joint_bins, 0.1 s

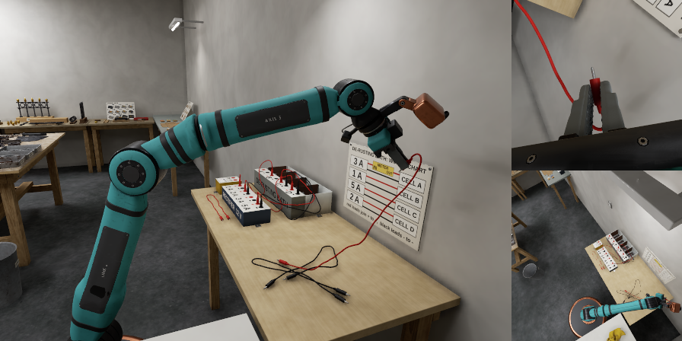R joints 31 14 61 3 61 28, 810 -438 418, 61 -31 -72, 73 58 37, 11. Camera 76 -890 619, 51 81 -28, 85 -53 1

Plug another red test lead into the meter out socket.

126 126 123 123 124 121 0
